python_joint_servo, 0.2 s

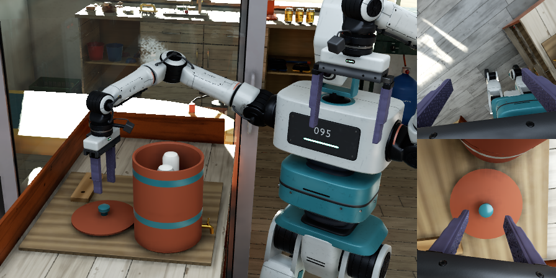R joints -26 110 15 82 -71 81 76, 411 -560 141, -1 0 -100, 98 21 -1, 64. L joints 159 8 -140 56 -21 111 -151, 416 145 501, 0 0 -100, 0 -100 0, 128. Torso joints 386. Base. Camera 1486 490 945, -77 -49 -40, -55 84 3
right.servo_j([-0.457, 1.917, 0.269, 1.439, -1.232, 1.417, 1.327])
right.gripper.move(0.064)
left.servo_j([2.780, 0.141, -2.440, 0.979, -0.360, 1.941, -2.633])
left.gripper.move(0.128)
torso.move(0.386)
base.move(0.000, 0.000, 0.000)

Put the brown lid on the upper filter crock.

right.servo_j([-0.525, 1.898, 0.259, 1.436, -1.245, 1.334, 1.316])
left.servo_j([2.780, 0.142, -2.440, 0.978, -0.360, 1.942, -2.634])
